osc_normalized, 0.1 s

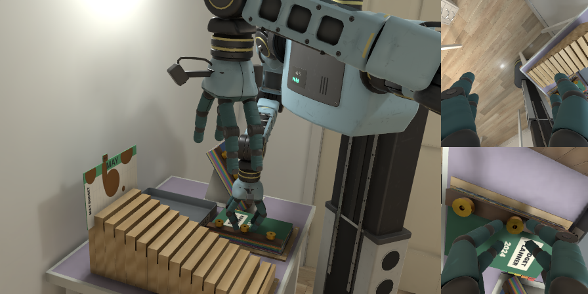R 159 -168 63, 0 0 -100, 92 -40 1, 33, tips 18 -25 131, 19 24 131, -19 25 131, -19 -25 131. L 416 218 443, 0 0 -100, 0 -100 0, 112, tips 19 66 131, 19 -66 131, -19 -66 131, -19 66 131. Base. Camera 681 778 663, -39 -86 -33, -92 40 6

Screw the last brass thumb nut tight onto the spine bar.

[0.019, 0.007, -0.003, -0.001, 0.001, 0.335, 0.41, 0.000, 0.000, 0.000, 0.000, 0.000, 0.000, 0.000, 0.000, 0.000, 0.000, 0.000, 0.000, 0.000, 0.000, 0.000, 0.000, 0.000, 0.000, -1.00, 0.000, 0.000, 0.000, 0.000, 0.000, 0.000, 0.000, 0.000, 0.000, 0.000, 0.000, 0.000, 0.000, 0.000, 0.000]
